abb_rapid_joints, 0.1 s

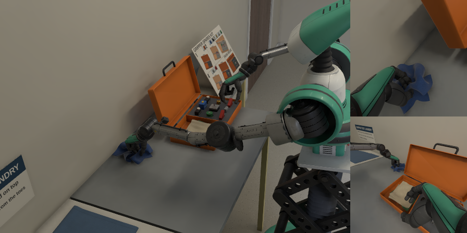R joints 82 86 -86 127 93 -37 30, 425 -189 961, -13 48 -87, 96 26 0, 31, tips 15 23 124, 24 69 126, 6 70 126, -10 40 66, -21 39 60. L joints 69 8 -44 29 50 -46 -12, 731 141 819, 3 -2 -100, -94 35 -3, 3, tips 16 -41 122, 23 -59 124, 6 -58 124, -10 -43 56, -22 -42 51. Torso joints 260. Base. Camera -67 1324 1838, 39 -76 -51, -90 -42 -6
T_ROB_R: MoveAbsJ [82.0,86.3,-85.9,126.5,93.0,-37.1,30.1], vmax, fine, tool0;
T_ROB_R: g_MoveTo 31.4;
T_ROB_R: Set_thumb [15.3,23.5,124.3];
T_ROB_R: Set_index [23.8,69.5,125.7];
T_ROB_R: Set_middle [6.2,70.3,125.7];
T_ROB_R: Set_ring [-10.1,40.5,66.3];
T_ROB_R: Set_little [-21.5,39.1,59.5];
T_ROB_L: MoveAbsJ [69.4,8.2,-44.1,28.5,50.4,-45.5,-12.0], vmax, fine, tool0;
T_ROB_L: g_MoveTo 2.7;
T_ROB_L: Set_thumb [16.0,-41.1,121.9];
T_ROB_L: Set_index [23.0,-59.4,124.4];
T_ROB_L: Set_middle [5.7,-58.3,123.7];
T_ROB_L: Set_ring [-10.1,-43.0,55.8];
T_ROB_L: Set_little [-21.7,-41.6,51.1];
Set_torso [259.6];
Set_base [0.0,0.0,0.0];

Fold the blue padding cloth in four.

T_ROB_R: MoveAbsJ [82.0,86.3,-85.9,126.5,93.0,-37.2,30.1], vmax, fine, tool0;
T_ROB_R: g_MoveTo 31.6;
T_ROB_R: Set_thumb [15.4,23.2,124.4];
T_ROB_R: Set_index [23.8,69.6,125.6];
T_ROB_R: Set_middle [6.2,70.3,125.6];
T_ROB_R: Set_little [-21.1,39.1,59.6];
T_ROB_L: MoveAbsJ [69.4,8.3,-44.1,28.6,50.3,-45.6,-12.0], vmax, fine, tool0;
T_ROB_L: g_MoveTo 0.0;
T_ROB_L: Set_thumb [16.0,-49.0,118.9];
T_ROB_L: Set_index [22.2,-53.2,122.5];
T_ROB_L: Set_middle [5.7,-53.2,121.8];
T_ROB_L: Set_ring [-10.2,-43.4,55.6];
T_ROB_L: Set_little [-21.3,-41.6,51.1];
